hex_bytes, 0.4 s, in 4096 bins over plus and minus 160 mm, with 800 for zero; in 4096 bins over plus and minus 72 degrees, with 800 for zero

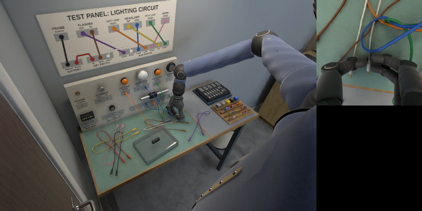R 142 911 881, -1 100 0, -62 -1 79, 8, tips 0 -16 158, 15 14 159, -15 15 159. Base. Camera 912, 2 68 74, 100 -3 0

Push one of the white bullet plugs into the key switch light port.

8027FF80A800800800FE08008088098007D68068007F6808800800800
